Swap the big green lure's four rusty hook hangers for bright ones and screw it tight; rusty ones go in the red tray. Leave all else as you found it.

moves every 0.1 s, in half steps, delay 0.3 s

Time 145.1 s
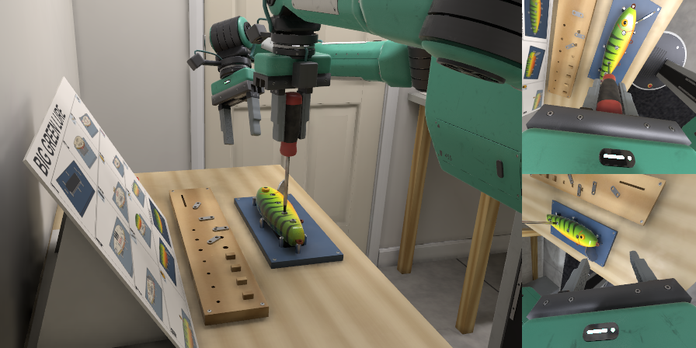C520 R492578495514587453432543559070e529550599 L513563443501600500582500557029e551508356

L502504500500380500500
L504504500500380500500e500468526
L504504498500380500500
L504504498498380500500
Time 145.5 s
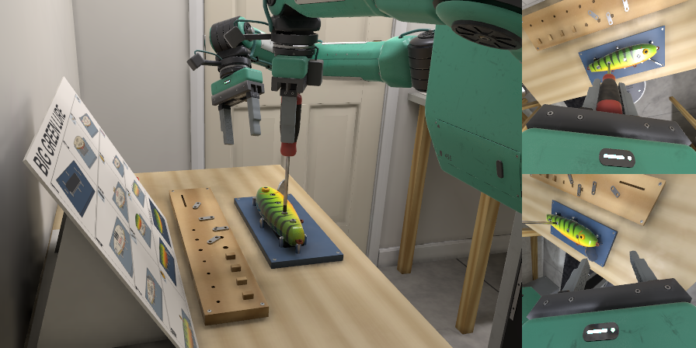C520 R492578495514587453432543559070e529550599 L513563443501600500508500600029e553501357

L502504498498380500500e502466530
L502502498498388500500
L504494498500430500500
L504488500500482500500
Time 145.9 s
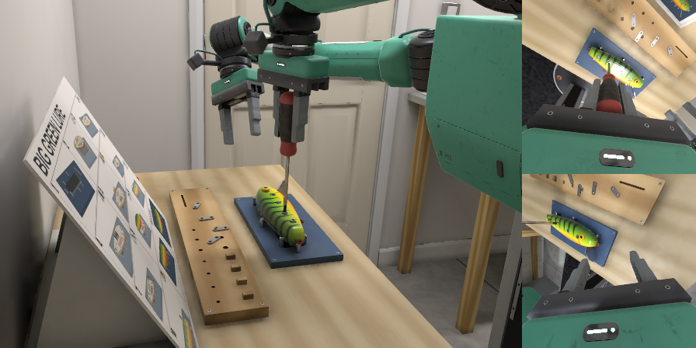C520 R492578495514587453432543559070e529550599 L513563443501600500427501568029e556494359

L504490500498546500500e485512509
L504496500500594500500e476532502
L506498498500614500500
L504500496500618500500
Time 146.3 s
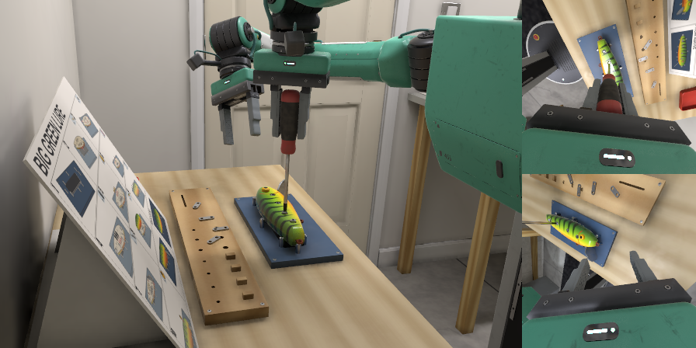C520 R492578495514587453432543559070e529550599 L513561443501600500403501523029e558488362

L504500498500618500500e476542500
L504500498500618500500
L504498498500618500500e478538504
L504500498500618500500
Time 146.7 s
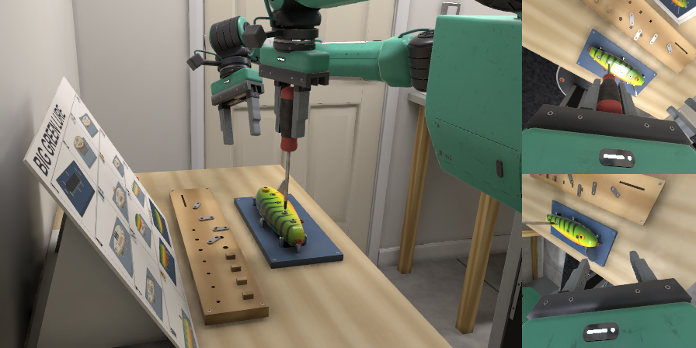C520 R492578495514587453432543559070e529550599 L513561443501600499448501585029e555495359

L502500498500618500500e478538506
L502500498500620500500
L502500498500618500500e481534508
L502500498500618500500
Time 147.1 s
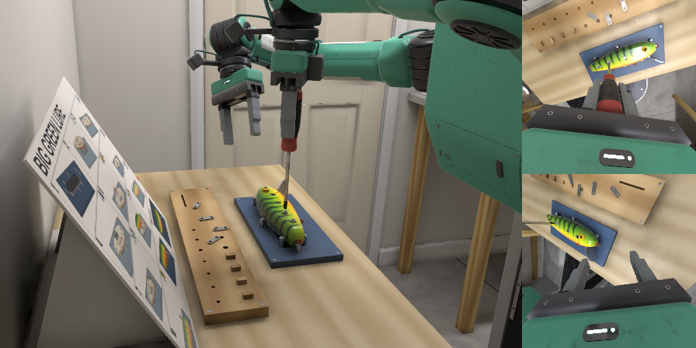C520 R492578495514587453432543559070e529550599 L513561443501600500533500594029e553503357

L502500498500618500500e483532509
L502500498500618500500
L502500498500618502500e483530511
L502500500500618500500
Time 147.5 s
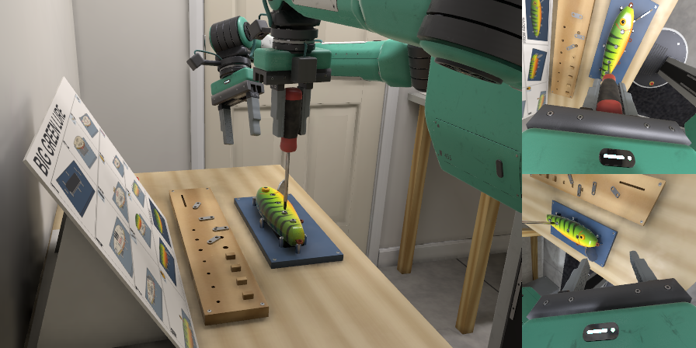C520 R492578495514587453432543559070e529550599 L513561442501600500594499533029e550510356

L502498500500618500500e483526515
L502500500500618500500
L502500500500618500500e485526513
L504500500500618500500
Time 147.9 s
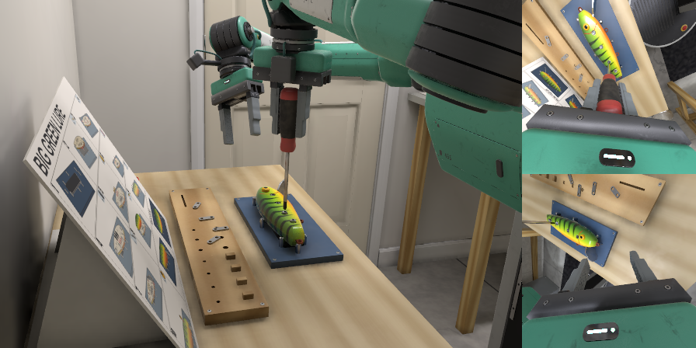C520 R492578495514587453432543559070e529550599 L512561442501600500590499457029e548516356

L504500502500620500500e487524513
L504500502502612500500
L502498500502570500500
hold
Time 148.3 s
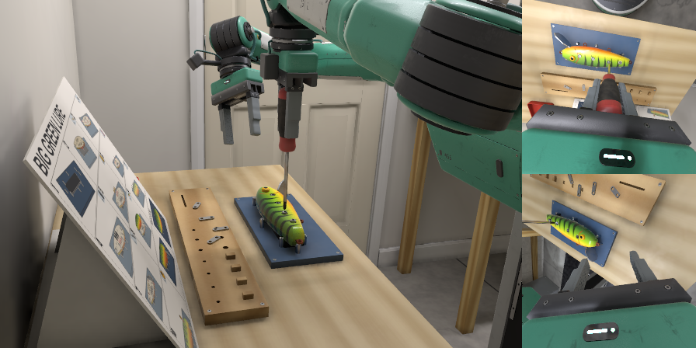C520 R492578495514587453432543559070e529550599 L512561443501600499513499401029e547521357

hold
L504500498500500502500
hold
L504498498500500500500
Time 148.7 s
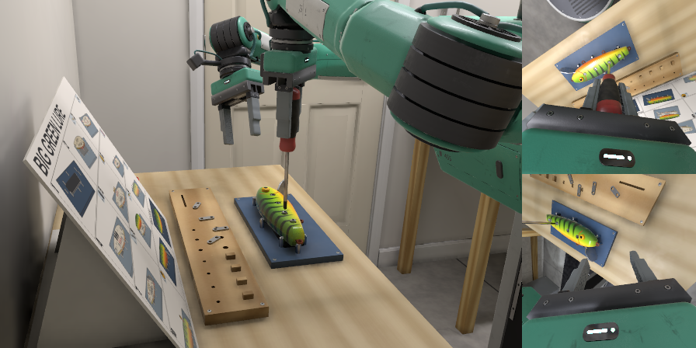C520 R492578495514587453432543559070e529550599 L512561443501600500460500408029e546524357

L504500500
L502504500
L502508498
L504508498
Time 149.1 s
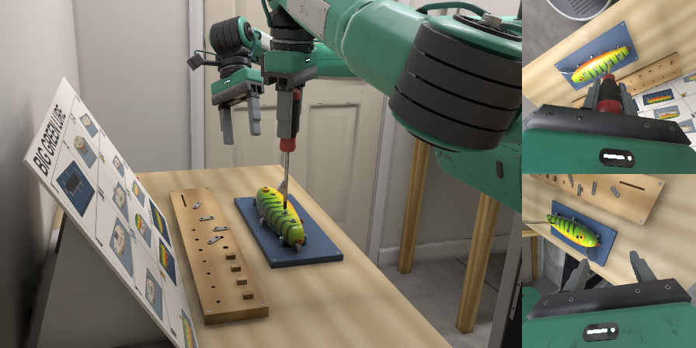C520 R492578495514587453432543559070e529550599 L512561443501600500460500408029e546524357

L504508498500492500500
L504506498500454500500e495494510
L504504498500412500500
L504504498500390500500
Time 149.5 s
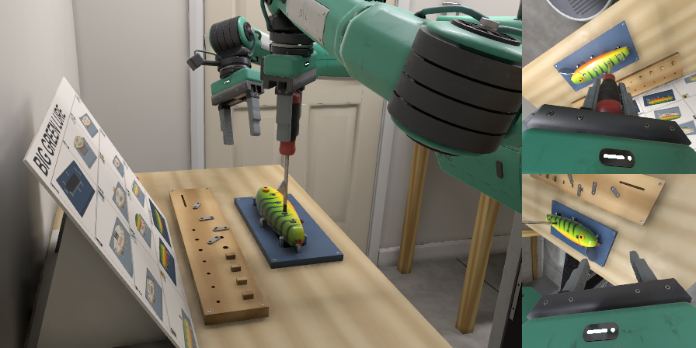C520 R492578495514587453432543559070e529550599 L512562443501600500461500408029e546525357

L504504498500386500500e497484510
L504504498500386500500
L504504498500386500500e499480510
L504504498500386500500
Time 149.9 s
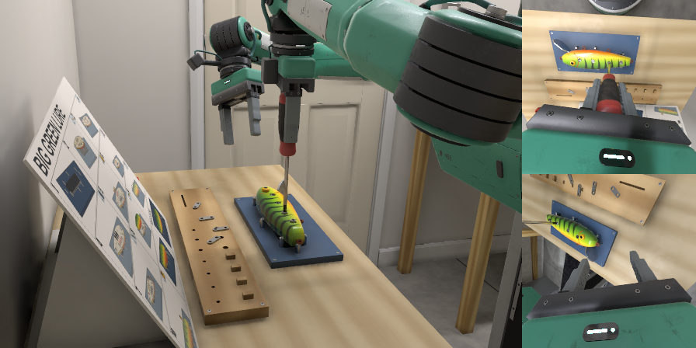C520 R492578495514587453432543559070e529550599 L512563443501600500525500403029e547522356

L504504498500386500500
L504504500500386500500e497482512
L504504500500386500500
L504504500500388500500e499478512
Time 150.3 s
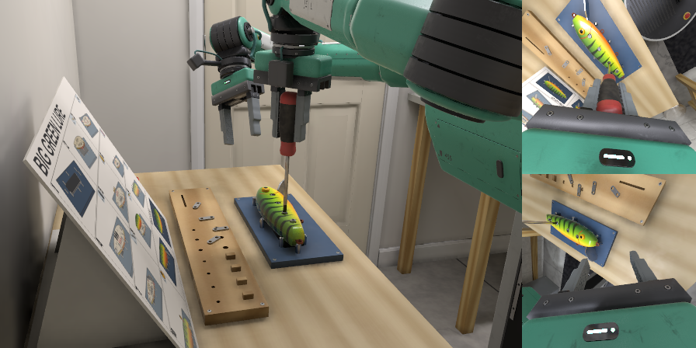C520 R492578495514587453432543559070e529550599 L512562443500600500584500446029e548517356

L504504498500388500500
L504504498500386500500
L504504498500386500500e499478514
L504504498500386500500
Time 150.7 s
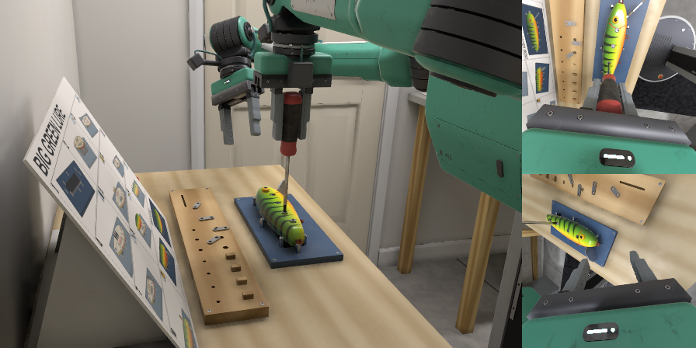C520 R492578495514587453432543559070e529550599 L513562443501600499593500537029e550512356

L504504500500386500500e501474516
L504504500500386500500
L502504500500386500500e500474520
L502504498500386500500
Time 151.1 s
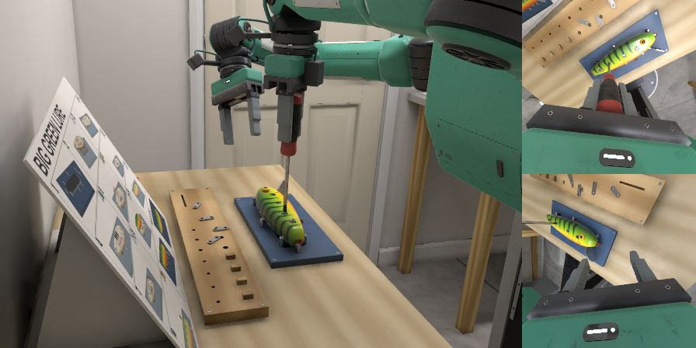C520 R492578495514587453432543559070e529550599 L513562443501600500543500590029e551506356

L504504498500386500500e502472522
L504504498500388500500
L504502500500394500500
L502492500500434500500
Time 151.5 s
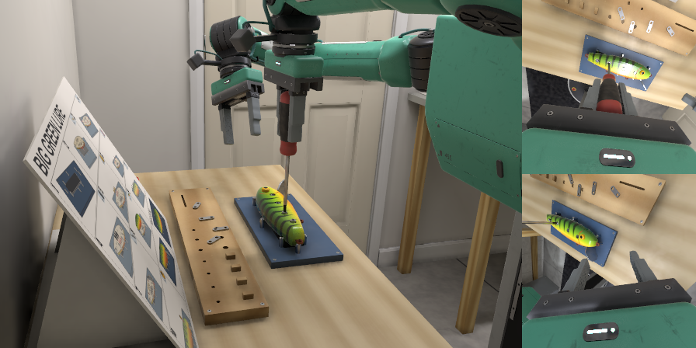C520 R492578495514587453432543559070e529550599 L513562443501600500460501592029e554499358

L504482500500484500500e495488518
L504482500500544500500e487506511
L504490502500592500500e478528506
L502496502500612500500e472540506
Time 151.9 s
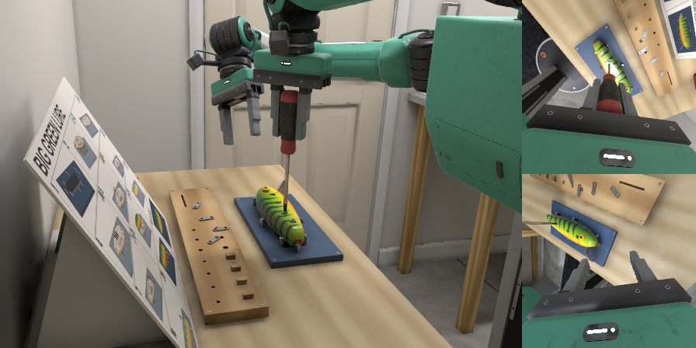C520 R492578495514587453432543559070e529550599 L513562443501600500410501545029e556493360

L502496504500616500500
L502496506500616500500
L501498508500616500500e473536514
L499498510500616502500e475532518
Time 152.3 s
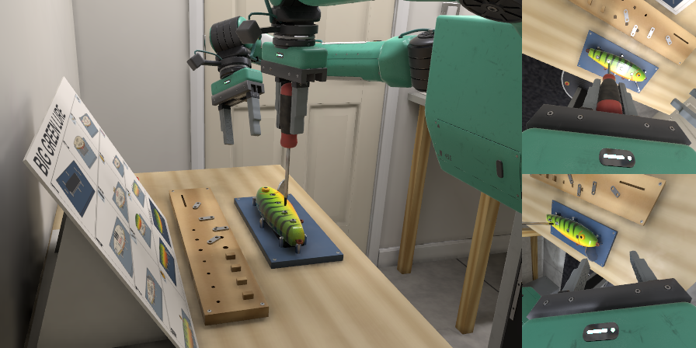C520 R492578495514587453432543559070e529550599 L513559444501600500457501590029e555496359

L501498512500616502500e474534520
L501500512500616500500e474536520
L499500512500616500500e474534522
L497502512500616500500e474534524
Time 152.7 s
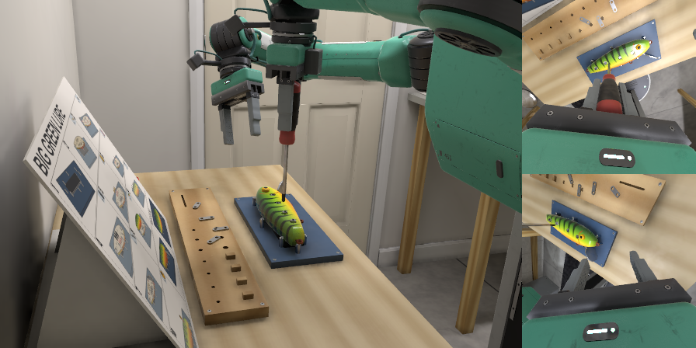C520 R492578495514587453432543559070e529550599 L512559446500600500542500591029e551503359

L497502512500616500500e474532526
L499504514500616500500e476532526
L499504512500616502500e476532528
L499504512500616502500e480530524
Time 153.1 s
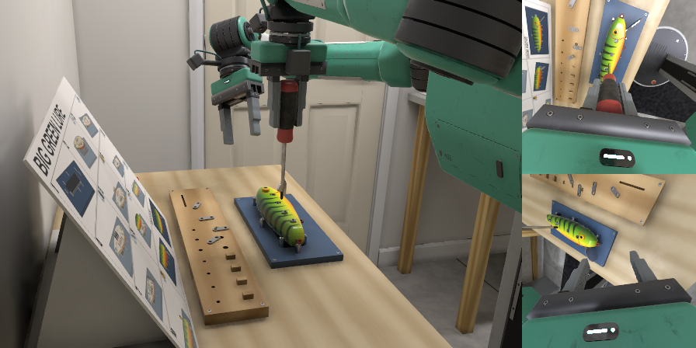C520 R492578495514587453432543559070e529550599 L511559449501600500596499526029e547510361

L499506510500616500500e480530524
L501506510500616500500e480530526
L501506508500616500500e484528521
L500506506500616502500e486528519
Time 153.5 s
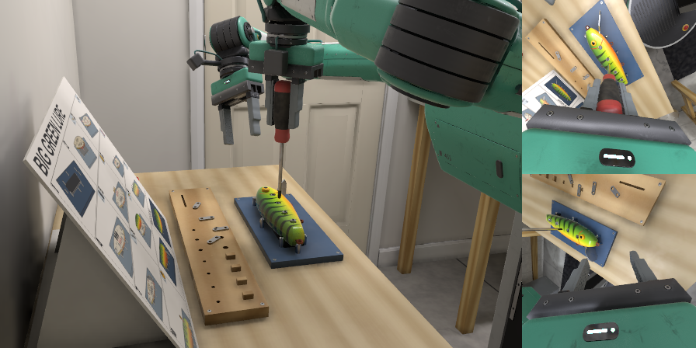C520 R492578495514587453432543559070e529550599 L510560452501600500588499452029e544516364

L502506504500608500500
L504504502500568500500
hold
hold
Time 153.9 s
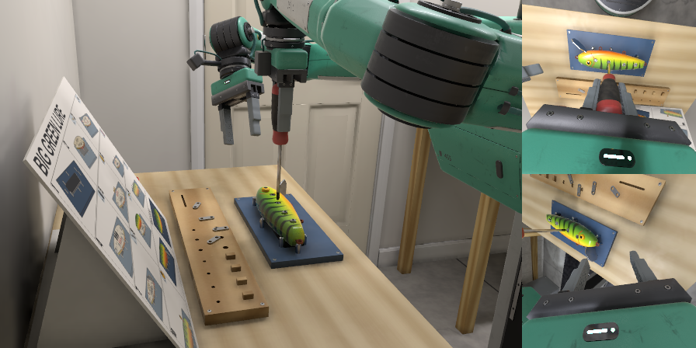C520 R492578495514587453432543559070e529550599 L510561454501600499510499400029e541521366

L502498498500500500500
hold
hold
L504504500
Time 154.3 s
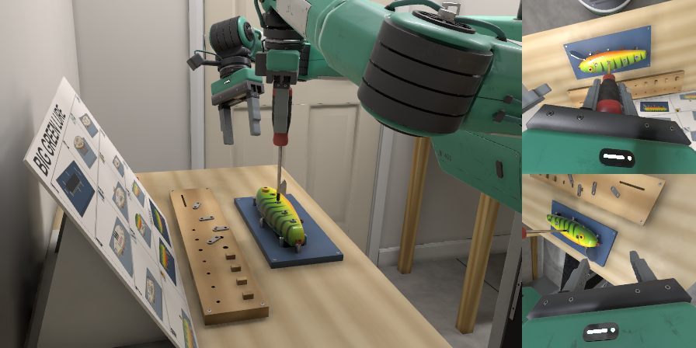C520 R492578495514587453432543559070e529550599 L510562454501600499490499401029e541523367

L504508498
L504510498
L504508498502492500500
L504506498500454500500e497496508
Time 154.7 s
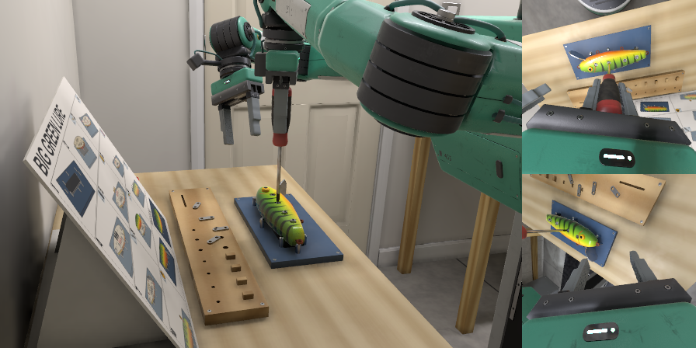C520 R492578495514587453432543559070e529550599 L510562454501600499490499401029e541523367

L506506498500414500500
L504504498500394500500
L504504498500390500500e499484510
L504504498500388500500
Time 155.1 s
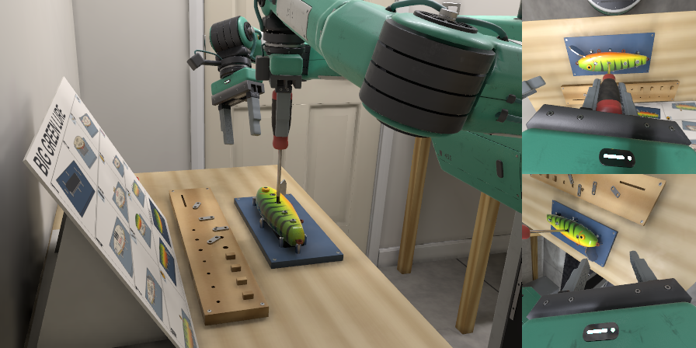C520 R492578495514587453432543559070e529550599 L510563454501600500504500400029e541523367

L504504498500388500500
L504504498500388500500e497488512
L504504498500388500500
L504504498500388500500e499482512
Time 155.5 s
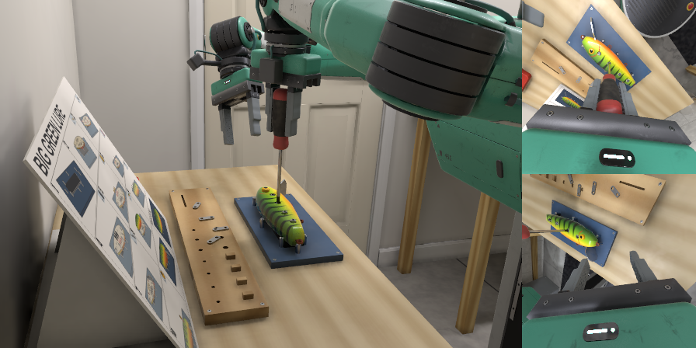C520 R492578495514587453432543559070e529550599 L510563454500600500581500442029e542519366

L504504498500390500500
L502504498500390500500e499482512
L502504498500388500500
L504504498500388500500e499480516
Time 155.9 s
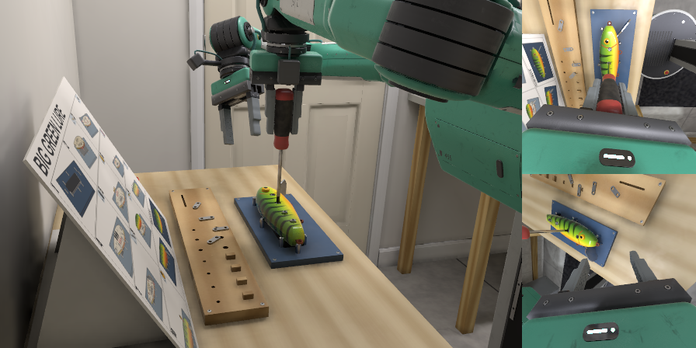C520 R492578495514587453432543559070e529550599 L510563454500600499598500521029e543515366

L504504498500388500500
L504504498500390500500e501478516
L502504498500390500500
L502504498500388500500
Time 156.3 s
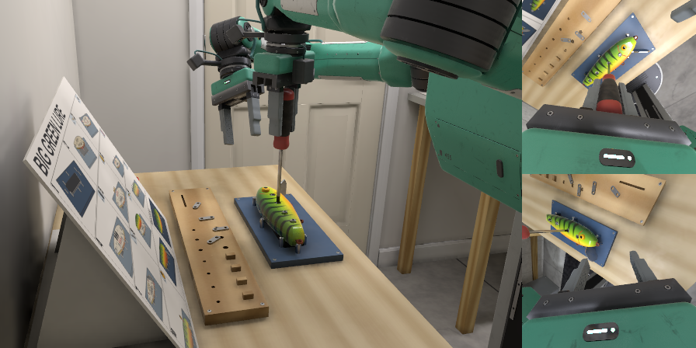C520 R492578495514587453432543559070e529550599 L510563454501600500551500586029e545510366

L502504498500388500500e500474522
L502504498498390500500
L502504500498390500500
L502504498498388500500e502472524
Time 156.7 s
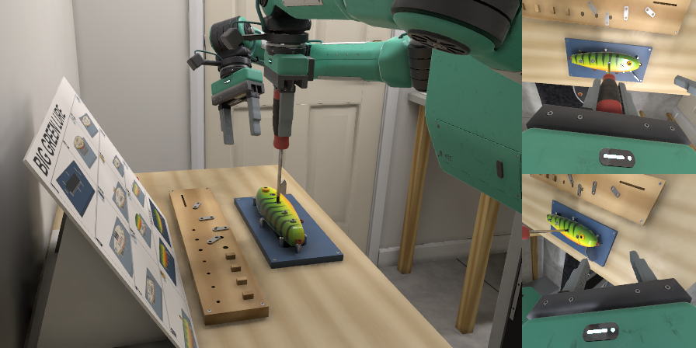C520 R492578495514587453432543559070e529550599 L510563454501600500471500596029e547504367

L504502498500396500500
L504496498500434500500
L504488500498484500500
L504488500498546500500
